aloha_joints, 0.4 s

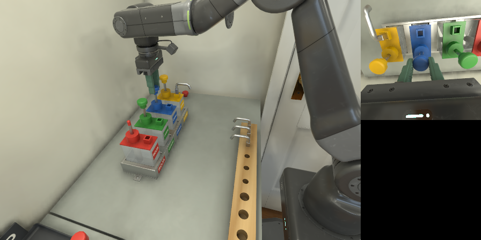R joints 9 42 53 0 84 -10, 646 -164 205, 1 -1 -100, -1 100 -1, 32. Torso joints 454. Base. Camera 342 376 516, 29 -74 -61, -95 -32 -7
[0.165, 0.729, 0.930, -0.004, 1.472, -0.178, 0.29, 0.454, 0.000, 0.000, 0.000]

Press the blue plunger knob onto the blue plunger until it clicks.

[0.164, 0.731, 0.925, -0.002, 1.486, -0.177, 0.39, 0.453, 0.000, 0.000, 0.000]
